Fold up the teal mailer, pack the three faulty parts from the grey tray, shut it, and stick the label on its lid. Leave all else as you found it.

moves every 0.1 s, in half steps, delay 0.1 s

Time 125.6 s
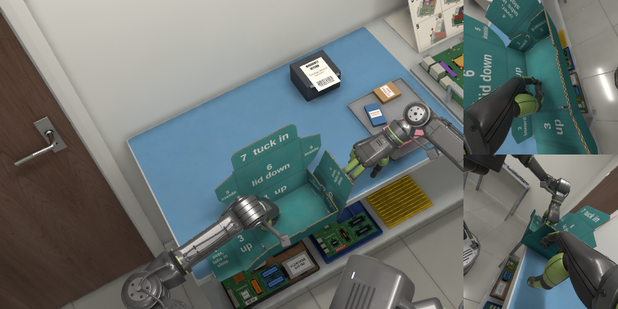C556 R546822442468594485415465460073t515505624i524593626m506594625r490540566l478539559e622792400 L478833414465594495440474424000t533422595i529390622m506460564r490463559l478463555e417784355

R466466482495500509500t500512500i500489500m500488500e497490503 Li502499499
R460472480497500509500t500505500i500489500m500488500 Li502500499
R462482480497500509500t500502500i500495500m500495500
R464492481495500509500t500502500i500495500m500496500 Li502500500
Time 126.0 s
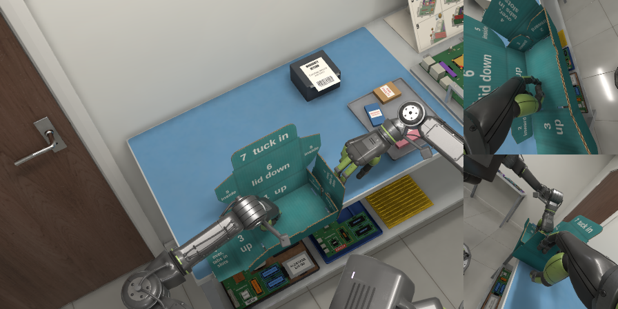C556 R539816438461590482418457461046t515517624i524578626m506577625r490540566l478539559e621790401 L478833414465594495440474424000t533422595i529390621m506460564r490463559l478463555e417784355

R464500481495500509500t500505499m500498499
R464506481497500508500t501515497i499492498m500493498r500500498l501501498
R464512483497500508500t499500500i500499500m501500500r500500499l501500499 Li502501501
R467518484497500508500t499496501r500500501l500500501
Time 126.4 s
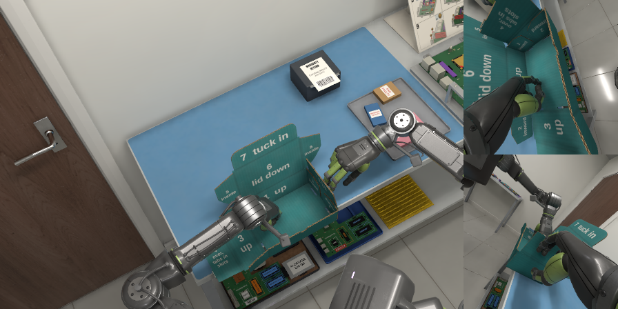C556 R531816434456587479421451463031t516526623i523572625m506572624r490540565l479539558e619794401 L478833414465594495440474424000t533422595i529390621m506460564r490463559l478463555e417784355

R473522486495500507500m500505502
R479524488i501503501m500502501
R484528490499500502500i501503500
R486526493501500498500i501503500 Li502500500
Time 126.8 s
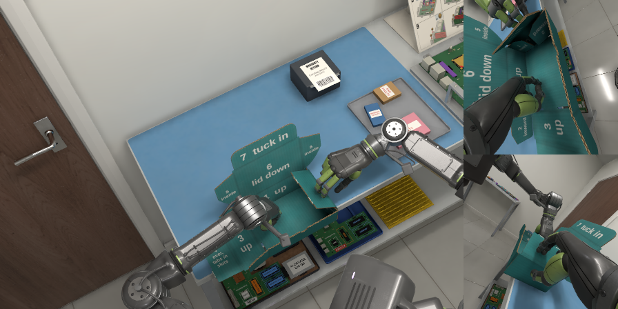C556 R525820431452585477423447464040t515519624i523573625m506576626r490540566l478539560e617798401 L478833414465594495440474424000t533422595i529390622m506460564r490463559l478463555e417784356

R489522494502500494500
R493518495505500491500e496492505
R495516496506500489500i499500500e498486506
R494516498507500486500
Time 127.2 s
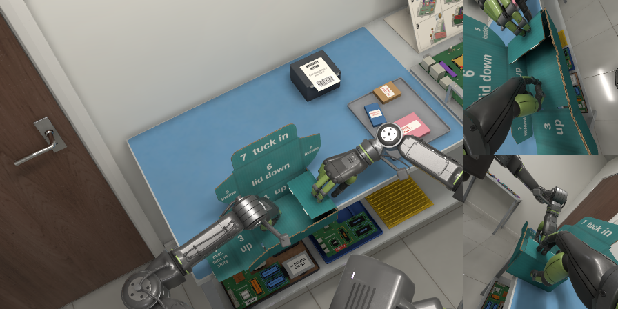C556 R523823430454586479422450463041t515519624i524576625m507575625r490540566l478539560e616799402 L478833414465594495440474424000t533422595i529390621m506460564r490463559l478463555e417784355

R494520498507500481500i500499500
R494522498506500483500
R498518499504500489500
Rm499498501
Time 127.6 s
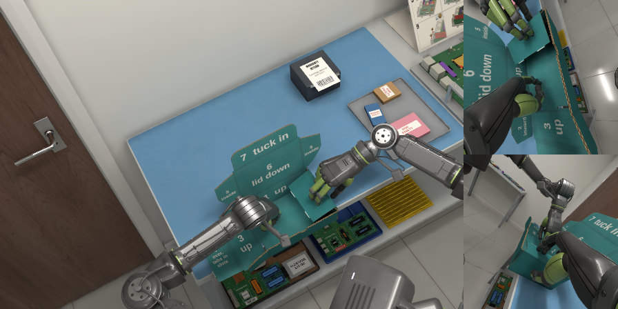C556 R522825430462591483418459461042t515519624i524576625m507577625r490540566l478539560e615796403 L478833414465594495440474424000t533422595i529390621m506460564r490463559l478463555e417785356

hold
hold
Rm500497500
hold
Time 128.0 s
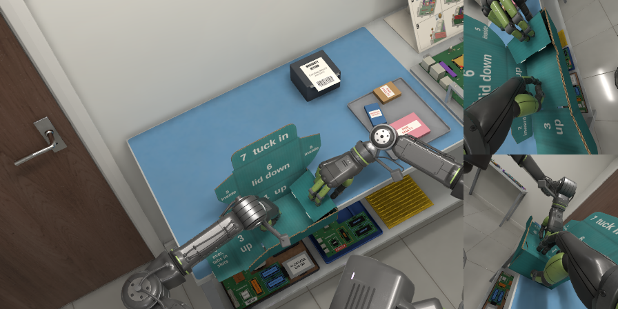C556 R522826430463591483417460461042t515519624i524576625m506577626r490540566l478539560e615796403 L478833414465594495440474424000t533422595i529390621m506460564r490463559l478463555e417785355

Rm500496500 Li503502500
Ri499499500m500496499
hold
Li502503501
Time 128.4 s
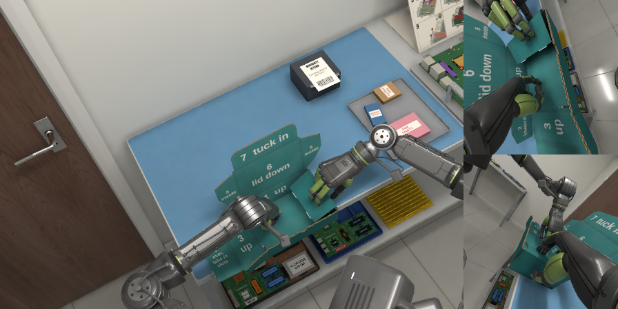C556 R522826430463592483417460461042t515519624i524575625m506576626r490540566l478539560e615796403 L478833414465594495440474424000t533422595i529390621m506460564r490463559l478463555e417785355

hold
Li502503502
hold
R502504501506502496500t500505500i501495500m500499500
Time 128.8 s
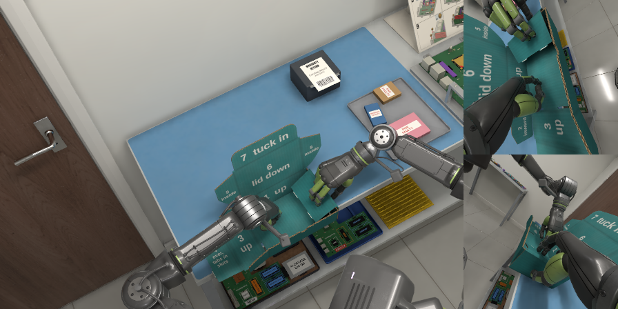C556 R523826430464592483417460461041t515519624i523575625m506574625r490540566l478539560e615796403 L478833414465594495440474424000t533422595i529390621m506460564r490463559l478463555e417785356

R500506500519504490500i501496500m501500500 Li502502501
R500508500529506485500t500505500i500501500m500501500
R500510500533508484500t500505500m500501500
R497512501535508485500t500505500
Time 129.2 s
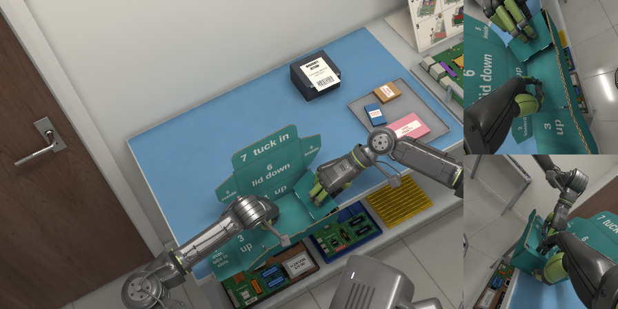C556 R522828430470596498413472459036t515524625i524575625m506575625r490540566l478539560e617793403 L478833414465594495440474424000t533422595i529390622m506460564r490463559l478463555e417785356

R497512501535506485500t500505500
R497512501533504484500t500505500i501500500e506468500 Li501502500
R499512502533502484500t500504500i501500500e504466501
R501510503532500486500t500504500
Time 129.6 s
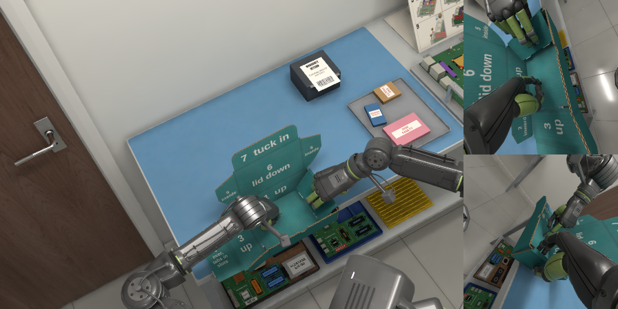C556 R522830431482595524410493458032t515530625i524577625m506575625r490540566l478539560e619787402 L478833414465594495440474424000t533422595i529390621m506460564r490463559l478463555e417784356

R502508501532500492500t500503499i499497500m500498500
R503504503525500500500t501505498i499496500m500497500r500500498l501500498 Li502503501
R507504505511500510500t501505498i499494499m500496499 Li502503502
R508504507500500517500r500500498
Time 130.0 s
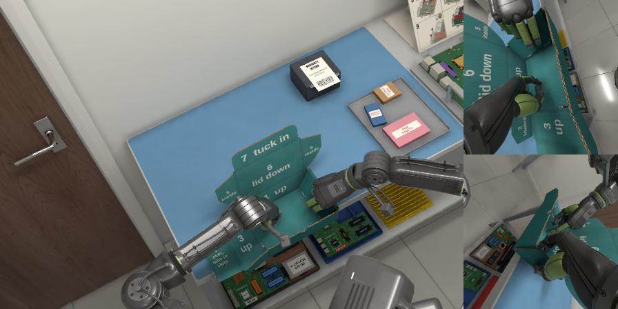C556 R522831432484589543410505457027t515534624i524577625m506574625r490540565l479539559e621783402 L478833414465594495440474424000t533422595i529389621m506460564r490463559l478463555e417784356

R508502507493500519500t500504499m500496499r500500498l500501498
R508500507491500520500i499494500r500501498
R508500507490500522500t500504499m500495499 Li502502501
R506498506491502518500t500504499i499494500r500501499l500500499
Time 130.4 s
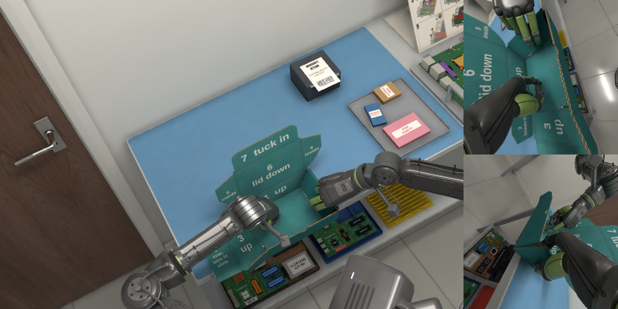C556 R523832432472588539410490457023t515536623i524576625m507574625r490541563l479540557e626788399 L478833414465594495440474424000t533422595i529390622m506460564r490463559l478463555e417784355

Rt501505499i499493499m499494499 Li502501500
R503498503499500504500t501506498m499493498r500500499l500500499
Rt501507498i500492499m499492498
R503496503t501508497m500491497r499500499 Li502502500
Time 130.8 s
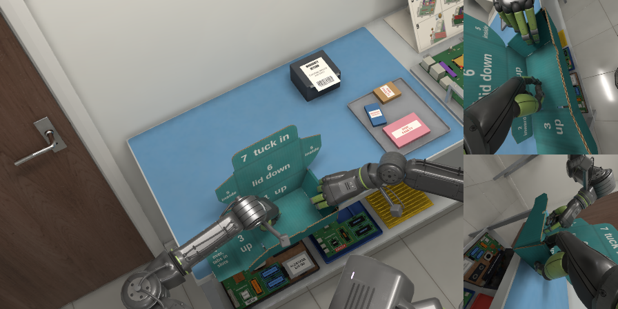C556 R523832432466587536411483458019t515538622i523574625m506572625r490541562l479540556e628792397 L478833414465594495440474424000t533422595i529390621m506460564r490463559l478463555e417784355

R501494503t501509497i499492498r499500499l500500499 Li501503501
Rt501510497i499492498m500491497r500500499
R501492503t501511496i499492498m499491497r500500499
Rt501512495i499492498m499490497r500501499l501501499
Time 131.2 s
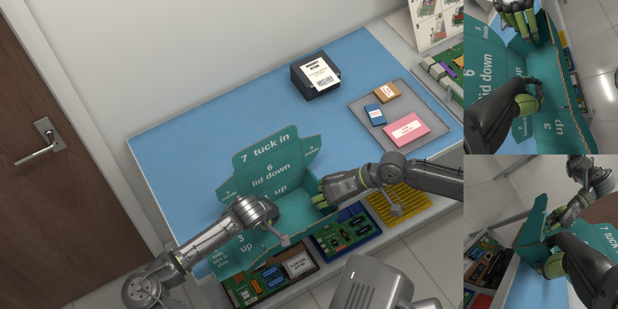C556 R523832432466587536411483458016t516539622i524571625m506570625r490541561l478540555e628792397 L478833414465594495440474424000t533422595i529390621m506460564r490463559l478463555e417784355

R501490503t501513495i499491498r500501499
Rt501514495i499491498m500489497r500501499
Rt501515494i499490498m500489496r500500499l500500499
R501488503t501516494i499490498m500488496
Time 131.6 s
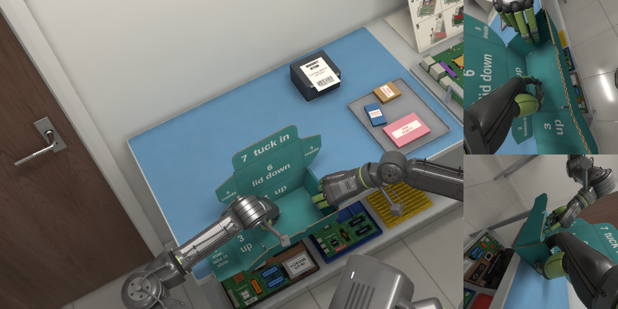C556 R523832433467587536411483458014t516540622i524570625m506569625r490542560l479541554e628792397 L478833414465594495440474424000t533422595i529390621m506460564r490463559l478463555e417784356

Rt501517493i499489498m499487496r500500499
R500488500t501518492i499489497m499487495l500500499
R500488500t501520491i499488497m499486494r500501499
Rt502522490m499486494
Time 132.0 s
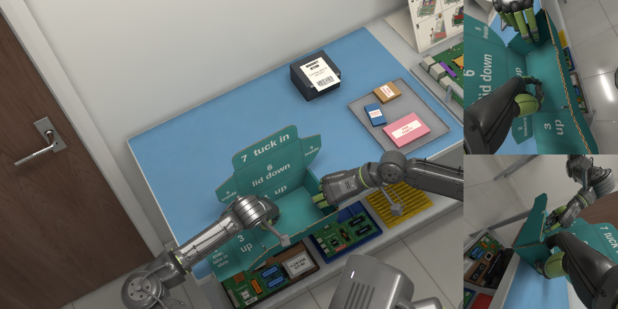C556 R523831433467587536411483458013t516541622i524568625m506568625r490542559l478541553e628792397 L478833414466594495440474424000t533422595i529390621m506460564r490463559l478463555e417784355

Ri498488497m499485494r500501499
Rt502523489i498487496l500501499
Rt502524488m500484493r500500499
R500490500t502525488i498486496
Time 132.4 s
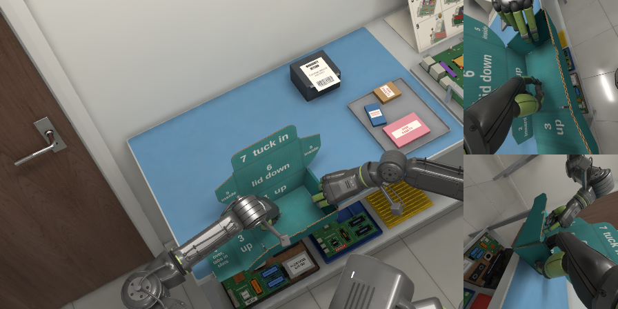C556 R523831433466587536411483458011t515541622i524567625m506568625r490543558l478541552e628792397 L478833414466594495440474424000t533422595i529390621m506460564r490463559l478463555e417784355

R501488498t502526487m499483493
Rt503527486i498486495r499500499
Li502502500
Rt503528486i498485495m499482492l500500499
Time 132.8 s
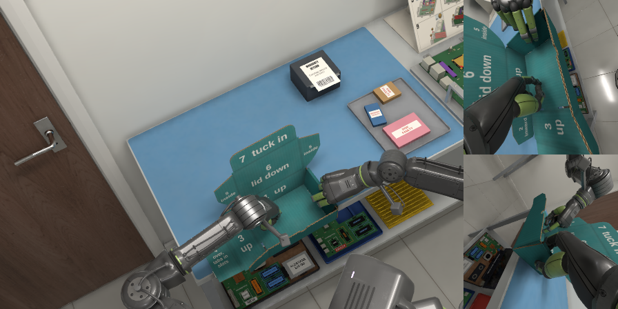C556 R523830433466587536411483458010t515541623i523567625m506567625r490543557l478542552e628791397 L478832414466594495440474424000t533422595i528391622m506460564r490463559l478463555e417784355

hold
Li502502501
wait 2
R500490500
Li502503502
hold
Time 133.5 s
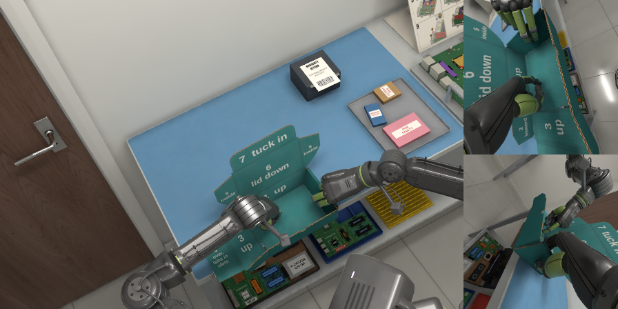C556 R523830433466587536411483458010t515542623i523566625m506567625r489542556l478542551e628791397 L478832414466594495440474424000t533422595i528390621m506460564r490463559l478463555e417784355

hold
Li503502501
hold
Li503501500
hold
R503492499499500504500t503529485m500481491r500501499
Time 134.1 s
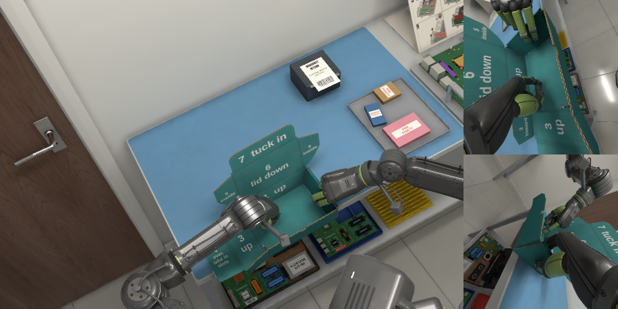C556 R523830433466587536411483458010t515542623i523566625m506567625r489542556l478542551e628791397 L478832414466594496440475424000t533422595i529391622m506460564r490463559l478463555e416784355

R503494499495500507500
R503494499494500511500
R503494497493500513500
R503494497493500514500e512510491
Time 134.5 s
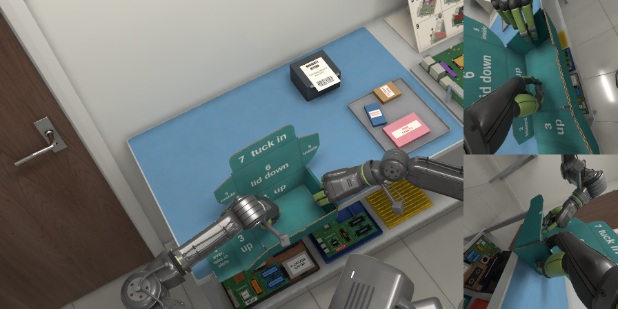C556 R523830433463586534412478458010t515542623i523566625m508567625r490543556l478542551e629793397 L478832414466594496440475424000t533422595i529390622m506460564r490463559l478463555e416784355

R504494499493500514500
R503494499495500513500
R503494499495500513500m497479490 Li503501500
R503494499493500513500
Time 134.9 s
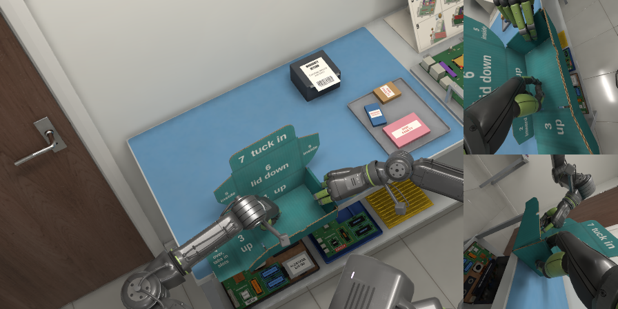C556 R523830433455584530414468460009t514542623i523566625m508568625r490543556l478542551e630796395 L478832414466594496440475424000t533422595i529390622m506460564r490463559l478463555e416784355

hold
hold
hold
Rt506525487i499487496m500481490
R501494498500500500500t505518492i500491497m501485492
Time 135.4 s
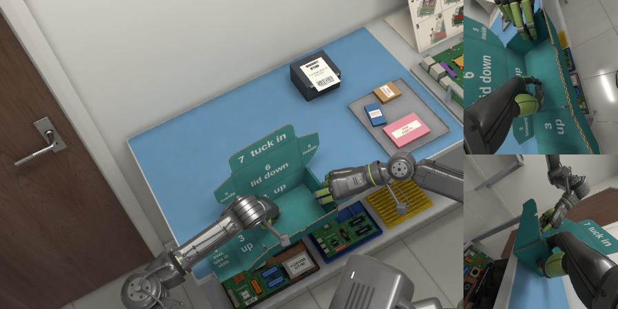C556 R524830433451583528416463461009t513542622i523566625m505568626r490543556l478542551e631798394 L478832415466594496440475424000t533422595i529390621m506460564r490463559l478463555e416784355

R501496498504500495500t504512496i500495499m501488494
R499498496508500488500t503509497i500497499m500490495
R499500496509500486500t501507498i499498500m499491496
R499502496508500484500t500507498i499500500m499493497
